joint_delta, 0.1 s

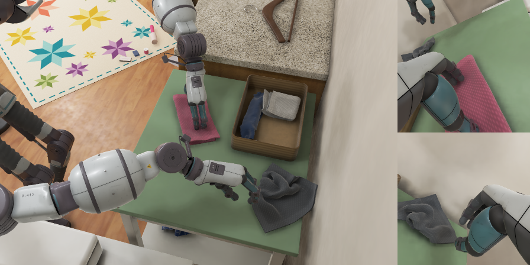R joints 95 44 -70 86 23 -46 59, 983 -252 113, 44 0 -90, 90 1 44, 30, tips 21 33 153, 30 83 155, 6 83 155. L joints 117 46 -106 98 95 -36 -15, 752 108 26, -1 0 -100, -47 88 0, 101, tips 21 2 153, 29 -118 154, 6 -119 154. Torso joints 408. Camera 1004 -855 1079, -16 63 -76, 97 23 -1

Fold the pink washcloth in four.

R500500500500500499500501t500500500i500499500m500500500 L517510473537384521682499t501500500i499500501m500501500
